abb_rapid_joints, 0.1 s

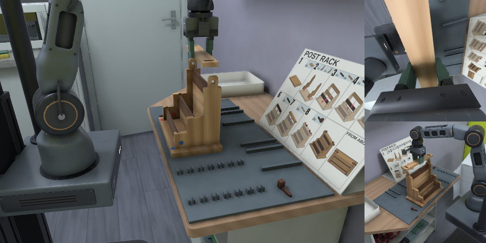R joints -22 10 90 0 80 -71, 455 161 281, 0 0 -100, 100 5 0, 43. Torso joints 406. Base. Camera 307 -706 457, 9 90 -42, 99 -11 -2
MoveAbsJ [-22.1,9.8,90.3,0.2,80.0,-70.5], vmax, fine, tool0;
g_MoveTo 43.2;
Set_torso [406.1];
Set_base [0.0,0.0,0.0];

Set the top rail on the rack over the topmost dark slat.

MoveAbsJ [-20.9,9.6,93.1,-0.1,77.1,-74.7], vmax, fine, tool0;
g_MoveTo 33.4;
Set_base [0.1,0.0,0.0];
